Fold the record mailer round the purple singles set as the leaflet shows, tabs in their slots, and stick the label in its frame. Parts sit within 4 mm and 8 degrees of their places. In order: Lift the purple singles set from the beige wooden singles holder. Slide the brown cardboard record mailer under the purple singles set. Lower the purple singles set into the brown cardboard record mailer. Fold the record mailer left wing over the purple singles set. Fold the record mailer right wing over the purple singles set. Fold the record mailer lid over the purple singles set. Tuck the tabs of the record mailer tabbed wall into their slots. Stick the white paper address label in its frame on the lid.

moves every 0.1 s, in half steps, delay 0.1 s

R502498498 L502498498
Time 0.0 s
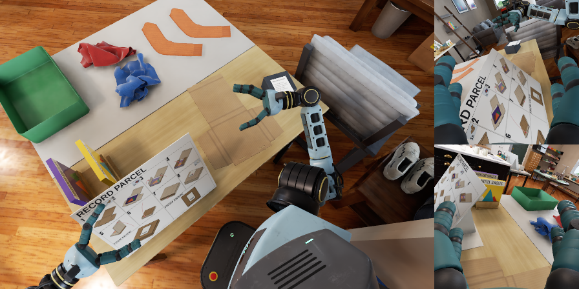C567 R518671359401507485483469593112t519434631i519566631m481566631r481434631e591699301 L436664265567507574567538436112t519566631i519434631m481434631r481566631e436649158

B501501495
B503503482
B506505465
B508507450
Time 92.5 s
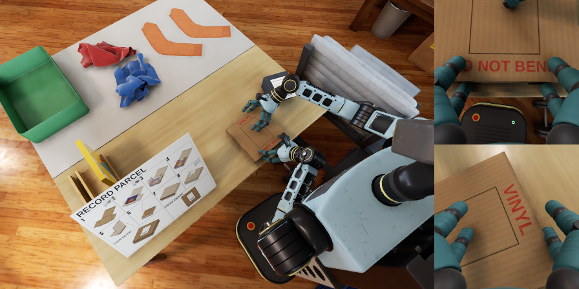C567 R537734384439573468469516594087t519448631i519552631m481554631r481448631e637695364 L559738352459577549577500564092t518554631i519446631m481446631r481552631e547712258

Rm500457496 B501499500
Lm500500501
Lm500499500r500511498
hold
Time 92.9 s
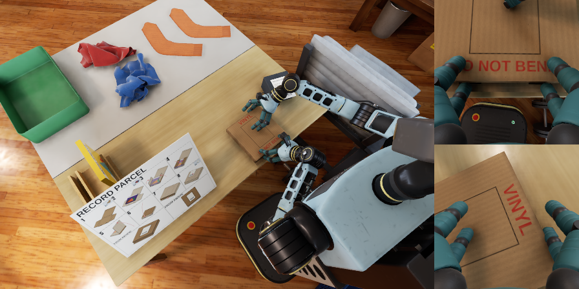C567 R538734384439573468469515594087t519448631i519552631m481554631r481448631e638695364 L559738352459577549577500564092t518554631i519446631m481447632r481553631e547712259

Lr500512498
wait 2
R500502500498508498500 L490502514506496503500r500512498
R494502513498510498500r500501501 L491500511509500505500
R489498520r500502501 L497498505511500507500
R487490520t500507500i500495500m500481500r500508501 L503494494511500509500t500493500i500507500m500505500r500500499
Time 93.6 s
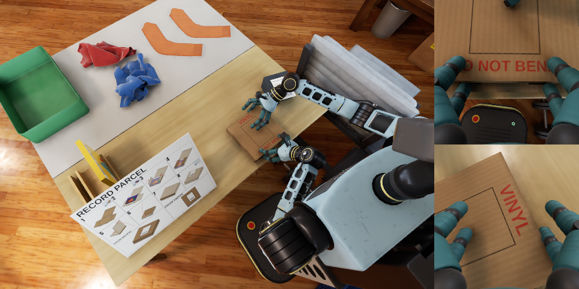C567 R537735387439573469471516594087t519448631i519552631m481546632r481446631e637695364 L559738353459576551578500563091t518554631i519446631m481446631r481557631e547712259

R493456521501504496500t500512500i500489500m500503500r500513500 L509482477511500509500t500487500i500513500m500512500r500489500
R504420528505504493500t500506500i500489500m500512499 L509464464509500507500t500487500r500487500
R527408535512502486500t500506500i500496500m500515499r500504500 L495442466506504503500t500487500i500512500m500512500r500486501
R548416538519500477500i500496500r500504500 L475426477504508501500t500487500i500512500m500512500r500487500e478502487
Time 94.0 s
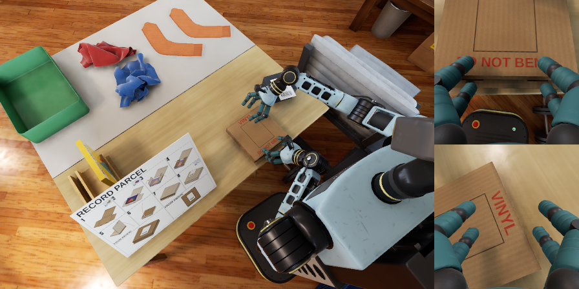C567 R537727391440575471473516595069t519457631i519543631m481545632r481457631e635693367 L560735350456571555578500563068t518541631i519457631m481455631r481550631e546712256

R562428538524498470500t500507500i500492500m500488499r500509500 L454436492504518501500t500488500i500512500m500512500r500487500e456504488
R570434539526496466500t500501500i500498500m500497499r500503500 L444454504504528501500t500488500i500512500m500512500r500488500e435502485
R574436538528496466500t500503500i500496500m500498500r500504500 L437472513506538501500t500488500i500512500m500512500r500488500
R578438536529494464500t500498500i500502500m500497500r500498500 L436480517506542501500t500488500i500512500m500512500r500488500
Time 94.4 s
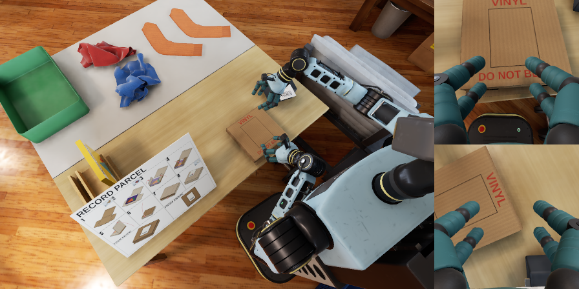C567 R547715398453586481474507596061t519462631i519538631m481543631r481462631e638686373 L553725349463570561585498553041t518527631i519470631m481468631r481536631e540713253

R578442536529496464500m500496500 L436484517508544503500t500488500i500512500m500512500r500488500
R578448536529496462500 L436486519508546503500t500495500i500512500m500512500r500488500
R578460538529496462500 L436488519508546501500t500496500i500505500m500511500r500488500
R580472537529496462500 L434488519508546501500t500498500i500505500m500506500r500488500e388466481
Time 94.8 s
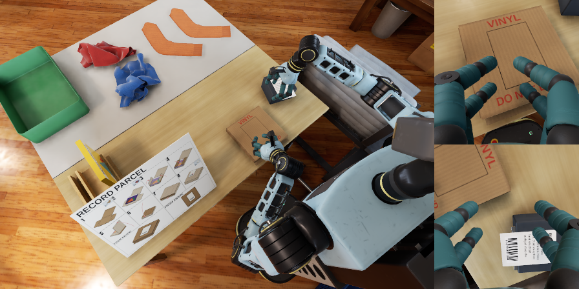C567 R560707404472596496472496596063t519460631i519540631m481541631r481460631e642678378 L543723353479567571595498530016t518515631i519483631m481481631r481523631e525711248

R582486537529496464500 L434488519508546501500t500495498i500508497m500507497r500493498
R577496534528496466500 L434486519508546501500t500484493i500524489m500522489r500479490
R558500522519496475500 L436486519508546501500t500497499i500504498m500505498r500495498
R532502512510498484500 L434488519508546501500t500494498i500510496m500512496r500488496
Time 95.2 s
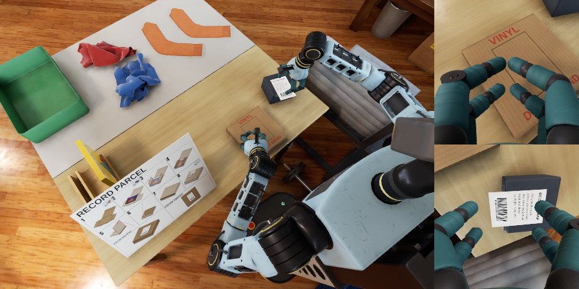C567 R573705411491599511468487594063t519460631i519540631m481541631r481460631e647673380 L533721356498564577600498504000t518507628i519495627m481495627r481508627e507705245

L434488521508546501500t500506503i500492504m500492504r500505504
L432490521506546501500
L430488522506546499500i500493503
R502498498 L434488519506542499500
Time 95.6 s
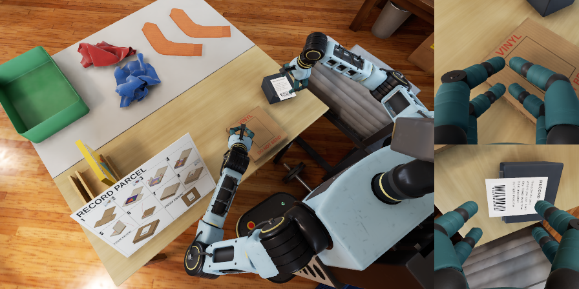C567 R576705412495599514467486593063t519460631i519540631m481541631r481460631e648672380 L523719360519561577597499477006t518511631i519489630m481490630r481511630e491694245

L450488515506528499500m500498501
hold
L490496501502506500500e488484504
hold
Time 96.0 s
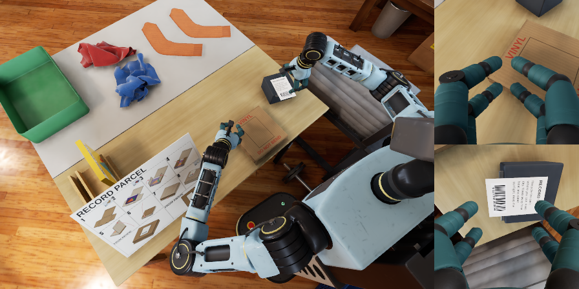C567 R576705412495599514467486593063t519460631i519540631m481541631r481460631e648672380 L516718362531559575593500462009t518513631i519487631m481487631r481512631e483685246

hold
hold
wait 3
R504498497 L504500499
hold
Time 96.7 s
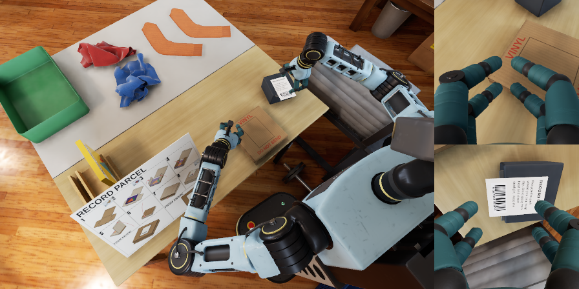C567 R576705412495599514467486593063t519460631i519540631m481541631r481460631e648672380 L516718362531558575592500461009t518513631i519487631m481487631r481512631e482684246

hold
L502498498
hold
hold
R502532500502500502500
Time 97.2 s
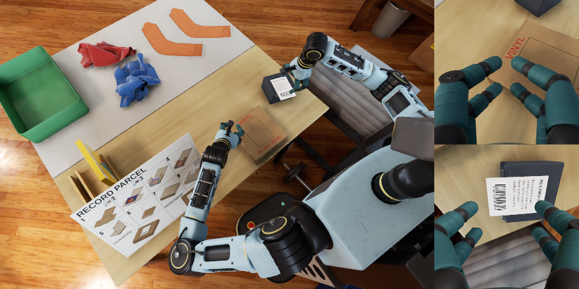C567 R576705412495599514467486593063t519460631i519540631m481541631r481460631e648672380 L516718362531559575592500461009t518513631i519487631m481487631r481512631e482684246

R502564502506500501500
R502588502508500503500
R502590502508500503500
R502578502
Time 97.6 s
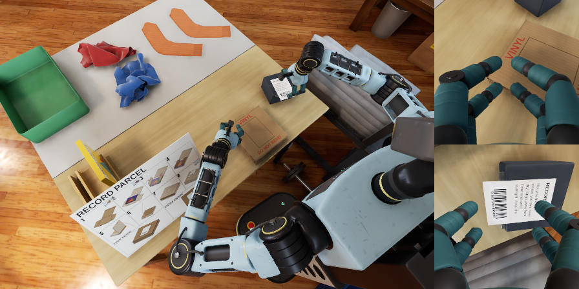C567 R576715413495598516467483593064t519460631i519540631m481541631r481460631e650675378 L516718362531559575592500461009t518513631i519487631m481487631r481512631e482684246

R501562504
R496538513
R491516523
R492498529
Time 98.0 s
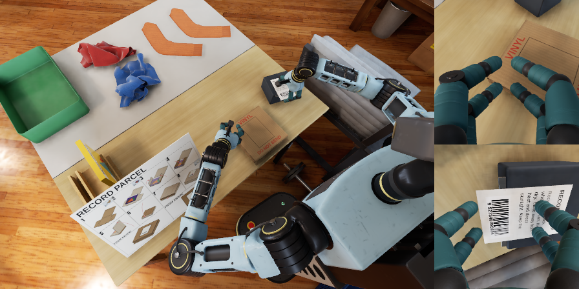C567 R576725414494598518468481593064t519460631i519540631m481541631r481460631e651678376 L516718362531559575592500461009t518513631i519487631m481487631r481512631e482684246

R492486529
R491476523
R494470517t500505500i500496500m500495500r500505500
R497476508
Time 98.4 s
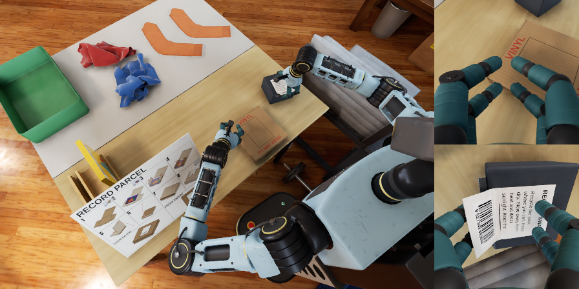C567 R574723419494598518468481593064t519460631i519540631m481541631r481460631e647678377 L516718363531559575592500461009t518513631i519487631m481487631r481512631e482684246

R502486500t500505500i500495500r500505500
R503494494t500505500i500495500m500495500r500505500
R503498494t500505500i500495500m500495500r500505500
R503500492t500505500i500495500m500495500r500505500
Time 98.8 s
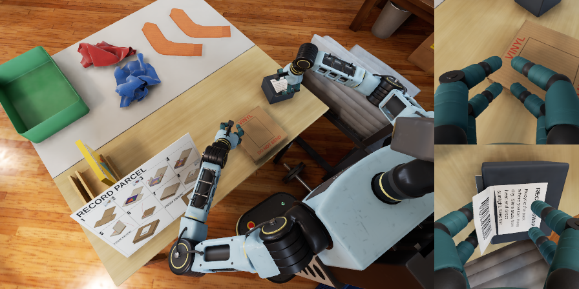C567 R574720419494598518468481593054t519465631i519535631m481536631r481465631e647677378 L516718362531559575592500461009t518513631i519487631m481487631r481512631e482684246

R503500492t500505500i500495500m500495500r500505500
R505500491t500505500i500495500m500495500r500505500
R505500491t500505500i500494500m500495500r500505500e506496501
R505500489t500505500i500494500m500494500r500505500e506496501
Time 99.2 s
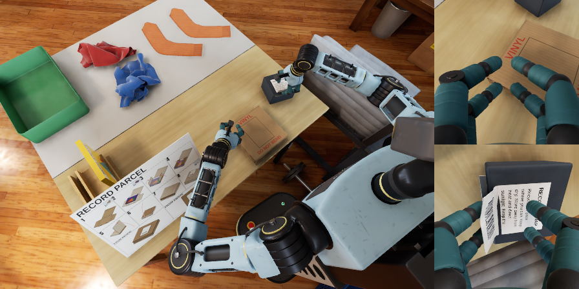C567 R575721418494598518468481593041t519472631i519529632m481530631r481471631e648677378 L516718362531559575592500461009t518513631i519487631m481487631r481512631e482684246

R503500490t500505500i500494500m500494500r500506500
R503502490t500505500i500494500m500494500r500506500
R503502492t500505500i500494500m500494500r500506500
R505502491t500505500i500494500m500494500r500506500
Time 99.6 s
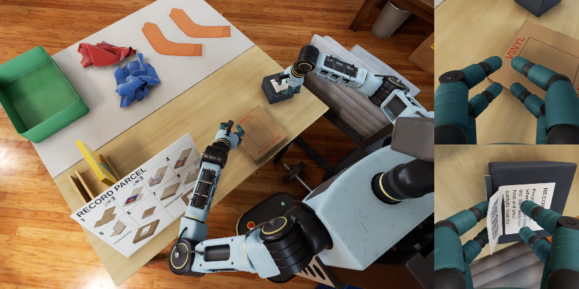C567 R575721417494598518468481593028t519478631i519523632m481523631r481477631e649676378 L516718362531559575592500461009t518513631i519487631m481487631r481512631e482684246

R505500491t500505500i500494500m500494500r500506500
R505500491t500505500i500494500m500494500r500506500
R503500492t500505500i500494500m500494500r500506500
R503500492t500505500i500494500m500494500r500506500
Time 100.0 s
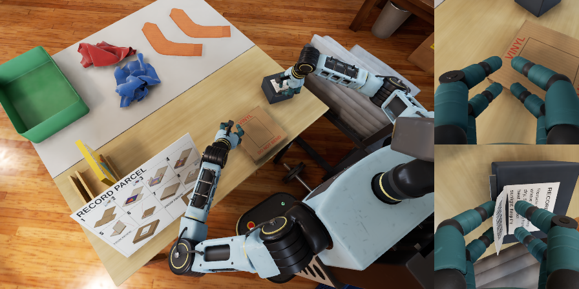C567 R576721416494598518468481593016t519484631i519516632m481517631r481484631e650677377 L516718362531559575592500461009t518513631i519487631m481487631r481512631e482684246

R503500490t500505500i500494500m500494500r500506500
R505500489t500505500i500494500m500494500r500506500
R505500489t500505500i500494500m500494500r500506500
R505500491t500505500i500494500m500494500r500506500
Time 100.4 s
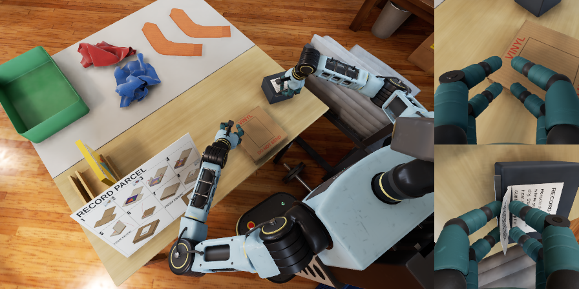C567 R576721414494598518468481593003t519490631i519509632m481510631r481490631e650677377 L516718362531559575592500461009t518513631i519487631m481487631r481512631e482684246

R503500492t500505500m500495500
R503502492t500502499i500495498m500495498r500504498
R503502492t500505497i500490495m500490495r500509495
Ri500489494m500490494r500510494
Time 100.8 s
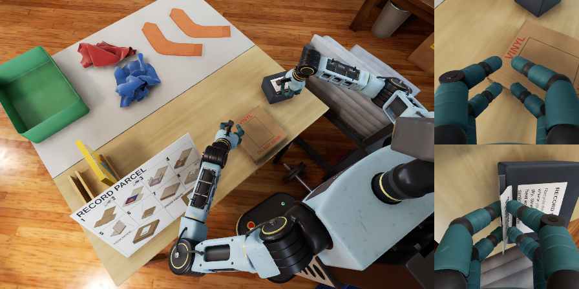C567 R576722413494598518468481593000t519493631i519507632m481507632r481492632e651677377 L516718362531559575592500461009t518513631i519487631m481487631r481512631e482684246

hold
hold
Rm500491496
Rr500509496
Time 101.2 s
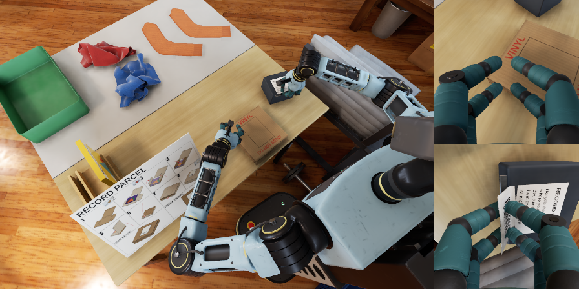C567 R576722413494598518468481593000t518493630i519506631m481507631r481494631e652677377 L516718363531559575592500461009t518513631i519487631m481487631r481512631e482684246

hold
hold
R499478506
R494460517
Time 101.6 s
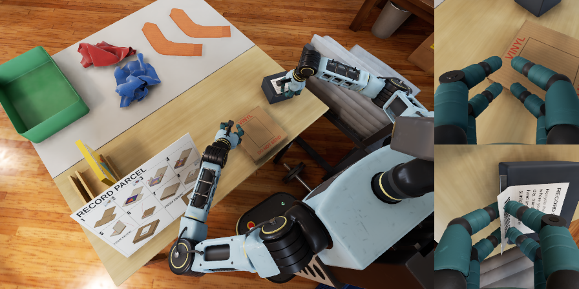C567 R576722413494598518468481593000t518493630i519506631m481507631r481494631e652677377 L516718363531559575592500461009t518513631i519487631m481487631r481512631e482684246

R490446530
R487442538
R484442547
R483442551
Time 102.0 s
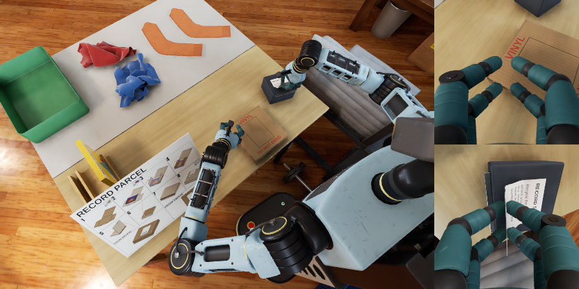C567 R575713418494598518468481593000t519494630i519506631m481506631r481494630e648675379 L516718362531559575592500461009t518513631i519487631m481487631r481512631e482684246

R481438551502500502500
R484430545504500501500
R486420518511498505500
R488416486519496507500
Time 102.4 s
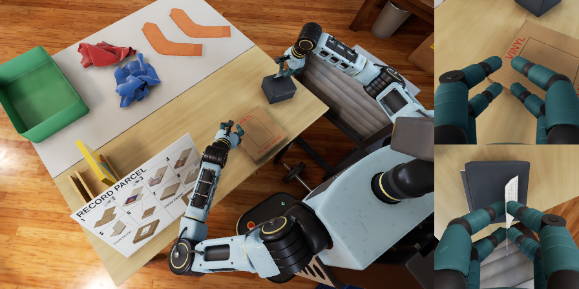C567 R572703426493598519468480593000t519494630i519506631m481506631r481494630e642670382 L516718363531559575592500461009t518513631i519487631m481487631r481512631e482684246

R482436444526492513500
R474464411532488516500e537510493
R465490390535484519500
R459502380537482521500
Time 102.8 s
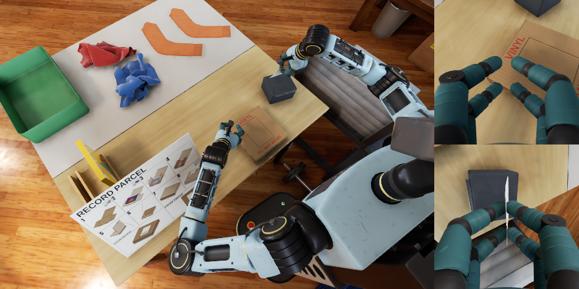C567 R568693418485593533465464586000t519494630i519506631m481506631r481494630e644669382 L516718362531558575592500461009t518513631i519487631m481487631r481512631e482684246

R459512376535482521500
R458518375535482521500
R459526376535482521500
R459534378535482521500
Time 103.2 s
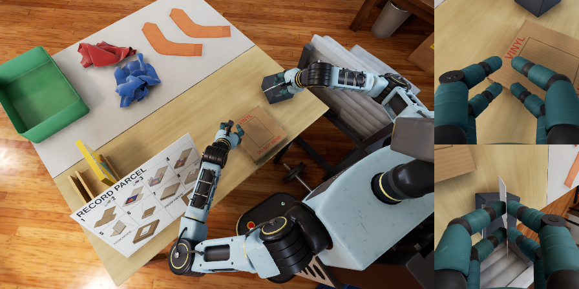C567 R560695399471581550463442572000t519494630i519506631m481506631r481494630e648674379 L516718362531559575592500461009t518513631i519487631m481487631r481512631e482684246

R462546382533482520500
R464558386531482520500
R467570390531484518500
R469578393529484518500e479554463
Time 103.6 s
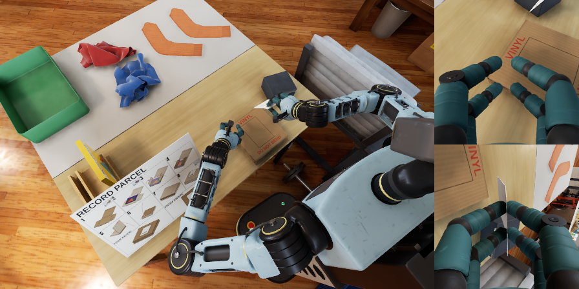C567 R553703380457566561464425556000t519494630i519506631m481506631r481494630e646682375 L516718362531559575592500461009t518513631i519487631m481487631r481512631e482684246

R476582411524488515500e483546464
R482582430518490512500e489538467
R492582457511492507500e498528472
R499580476e505522479
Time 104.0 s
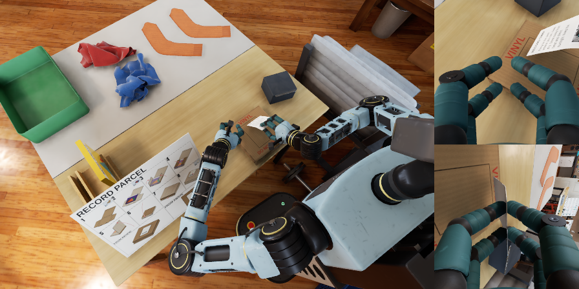C567 R549716366449554567467416543000t519494630i519506631m481506631r481494630e643690369 L516718362531559575592500461009t518513631i519487631m481487631r481513631e482684246

R502570488502498502500e508514485
R505558491
R507546493
R507540493
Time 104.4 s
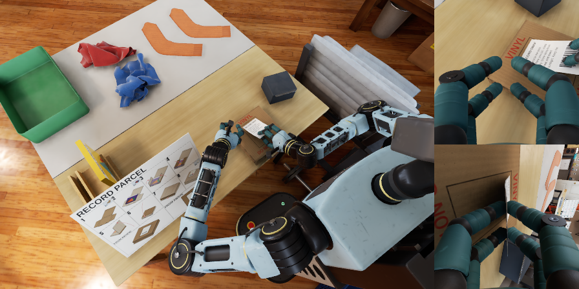C567 R549728364447552567467415541000t519494630i519506631m481506631r481494630e644693366 L516718362531559575592500461009t518513631i519487631m481487631r481512631e482684246

R507528495
hold
hold
R502500498r500507497
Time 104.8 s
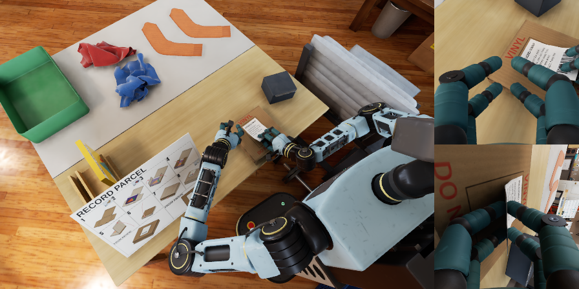C567 R550732363447552567467415541000t519494630i519506631m481506631r481494630e645695364 L516718362531559575592500461009t518513631i519487631m481487631r481512631e482684246

hold
hold
R500498498 L525512517508510497500
R498498498 L545526532513520492500
R498500498 L563536546519528489500
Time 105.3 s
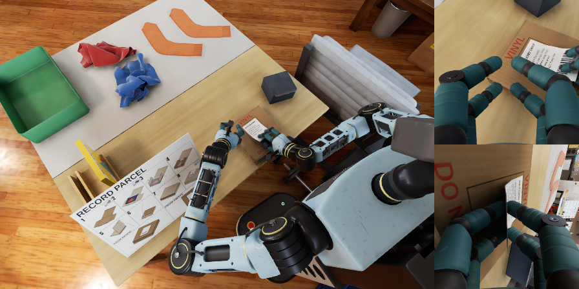C567 R550732363447553567467415541000t519494630i519506631m481506631r481494630e644695364 L517718363533558575592500460009t518513631i519487631m481487631r481512631e483684247

L567540549521530489500
L567540549521530489500
L563540546519528489500
L551536535515520492500
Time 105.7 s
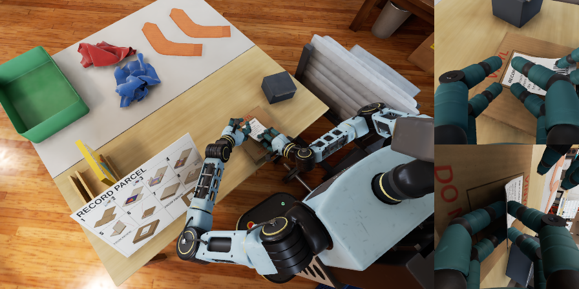C567 R549732363447553567467415541000t519494630i519506631m481506631r481494630e644695364 L527724371548547574584499446009t518513631i519487631m481487631r481513631e487690255

L538534525509512495500
L526532515
L517528510502502500500
L511520505
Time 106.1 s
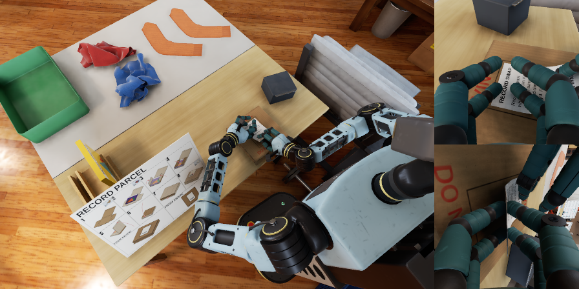C567 R549732363447553567467415541000t519494630i519506631m481506631r481494630e644695364 L534730376557540572578500438009t518513631i519487631m481487631r481513631e493696262

hold
hold
Lr500502501
hold
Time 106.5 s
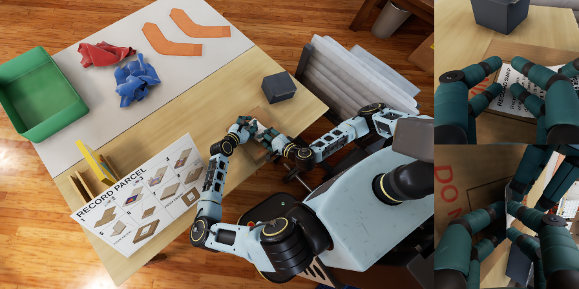C567 R549732363447552567467415541000t518494630i519506631m481506631r481494631e644695364 L535731377557540572578500438009t518513631i519487631m481487631r481512631e494696263

hold
Rt500511494i500480489m500481489r500518491 L504512499
R500496500t500512494m500480489r500519490 L504516499r500502501
R498488502505500503500t500504498i500493497m500493497r500506497 Lm500499500
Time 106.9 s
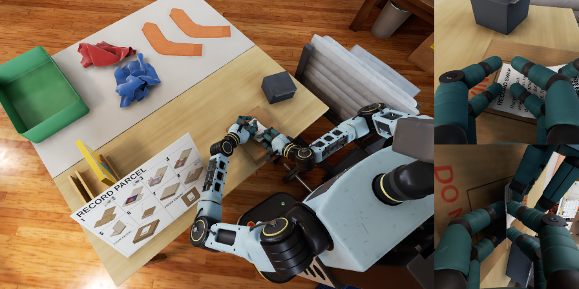C567 R549732363447553567467415541000t518494630i519506631m481506631r481494631e644695364 L535732377557540572578500438009t518513631i519487631m481487631r481512631e494697263

R495476507509500507500t500498500i500502500m500502500r500498500
R493468509512500511500t500496500i500504500m500504500r500496500 Lr500503501
R491462511514500512500t500499500i500501500m500501500r500499500 Lr500503502
R493458509514498510500t500499500i500503500m500503500r500499499 Lm500499501
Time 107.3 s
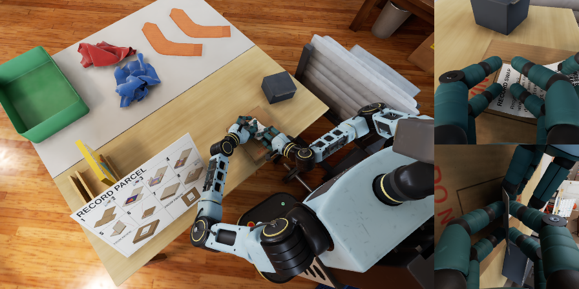C567 R548729364446549569470413538000t518491630i519507631m481507631r481491631e644695364 L536732377557539572578500438009t518513631i519487631m481487631r481512630e494697263

R493454507512498511500t500496499i500508500m500507500r500496499e496492513 Lr500503502
R493450509509500507500t500484499i500522500m500521500r500484498e494490515 L504516497
R491452511t500472497i500541500m500530501r500473496e492488513 Lt500501500
R495462509t500461494i500561498m500537500r500463493e493492509
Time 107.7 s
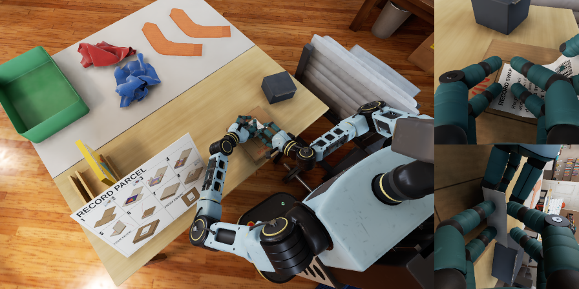C567 R547724366443542571473409533010t518480633i519506629m481512631r481479633e643694366 L535731377557540571578499438008t518512631i519487631m481487631r481513631e494696263

Rt501453490i500550497m500540499r500456490
Rt501458489i500529499m500531499r500460490
R500500502t501471490i500511501m500520499r500471490 Lm500501500
Ri500501502r500484493
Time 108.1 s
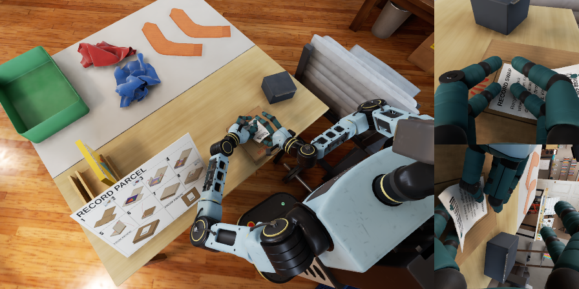C567 R546718367443540572475408531112t519426625i519565629m481557632r481429626e643693367 L536732377557540572578500438009t518513631i519487631m481486632r481512631e494697263

Rt500494498r500494498 Lm500502500
Rt500498500r500498500
Rt500502502r500501502 Lm500502499
R502508500t500504502r500504502
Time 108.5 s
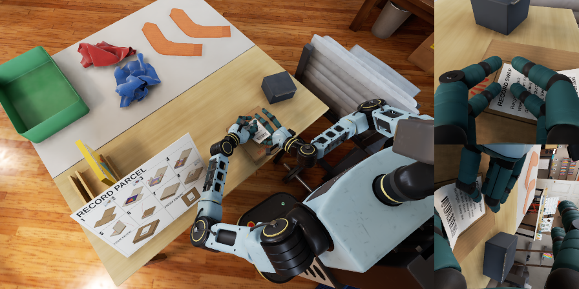C567 R546718367443540572475408531112t519419624i519566631m481566631r481419624e642693367 L536732377557539572578500438009t518513631i519487631m481486632r481512631e494697263

R504506497t500505502r500506503 Lm500503499r500504502
R505506495t500507503r500508504
R509502493t500508504r500509504
R511500490t499508503r500509503
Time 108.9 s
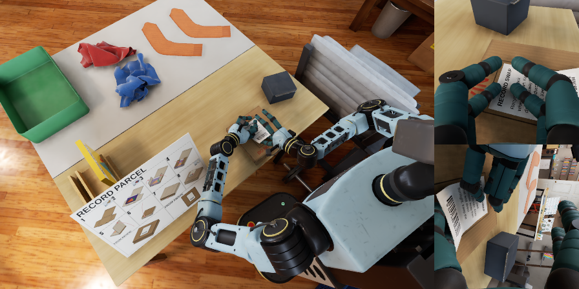C567 R546719366443540572474409531112t519424627i519566631m481566631r481424627e642693366 L536732377557539572578500438009t518513631i519487631m481486631r481512631e494697263

R500500500t499507502r500507502 L502500500500500500500m500503499
Rt499505501r500505501 L502500500
Rt500501501r500502501
R500498502
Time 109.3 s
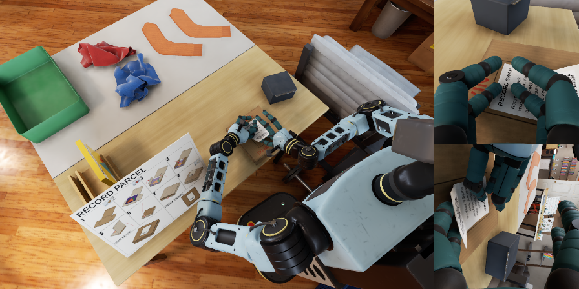C567 R547719366443540572475408531112t518434631i519566631m481566631r481434631e643693366 L535732377557539572578499438009t518513631i519487631m481487631r481513631e494697263

Rr500499500
Lm500499500
hold
hold
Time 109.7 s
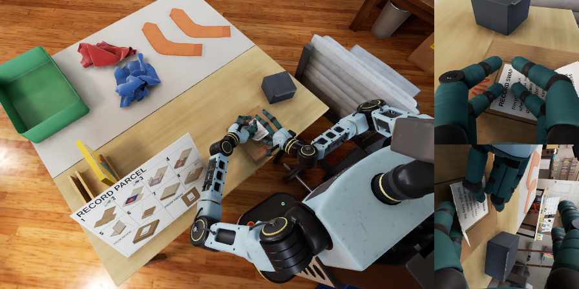C567 R547719366443540572475408531112t518434631i519566631m481566631r481434631e643693366 L535731377557539572578500438009t518513631i519487631m481489631r481514632e494697263

L504508497498500502500r500502500
R504500497 L504512497
R509500491 L504514497
R516500484 L502514498498500502500
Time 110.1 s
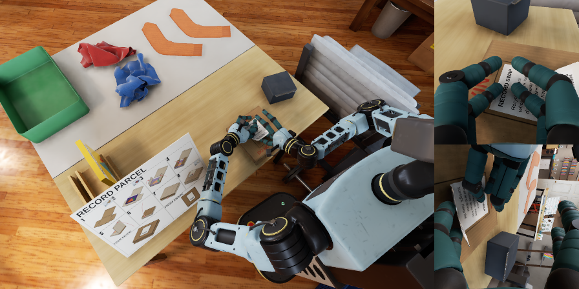C567 R547719366443540572475408531112t518434631i519566631m481566631r481434631e643693366 L536732377557540572578500438009t518513631i519487631m481488631r481513631e494697263

R521500475498500502500 Lm500499501r500502501
R530500466
R542500452500500502500
R552502440505500503500e522512483
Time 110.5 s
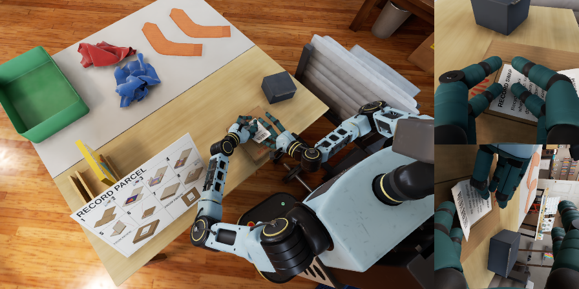C567 R550719362443540572475408532112t518434631i519566631m481566631r481434631e645694365 L536732377557540572578500438009t518513631i519487631m481488631r481513631e494697263

R554506438e520514481
R545516447505500503500 Lr500501501
R528532468
R511542488 Lm500498501
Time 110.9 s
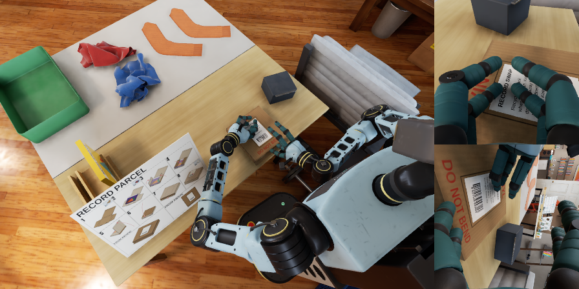C567 R558719353442538572477407530112t518434631i519566631m481566631r481434631e648696362 L536732377557540572579500438009t518513631i519487631m481488631r481513631e494697263

R495534507
R488522516
R488510516
hold
